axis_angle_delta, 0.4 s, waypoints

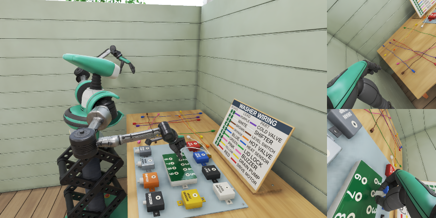R 333 -512 65, 34 -26 -90, 59 81 -1, 3, tips 16 34 124, 16 59 125, 7 45 63, -10 43 56, -22 42 51. L 414 388 380, 0 0 -100, -85 52 0, 96, tips 15 12 123, 21 -106 124, 4 -106 125, -13 -107 122, -28 -104 102. Base. Camera -182 -1181 594, 50 81 -32, 85 -53 0

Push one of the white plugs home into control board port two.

right position: -0.1 -0.1 -0.6; rotation: 0.27 0.96 0.10 0.1; gripper: 0.0; thumb: 0.2 1.6 -0.6; index: 0.2 -1.7 -0.7; middle: 0.0 0.0 0.0; ring: -0.1 0.0 0.0; little: 0.0 0.1 0.0
left position: 0.0 0.0 0.0
base: 0.0 0.0 0.0
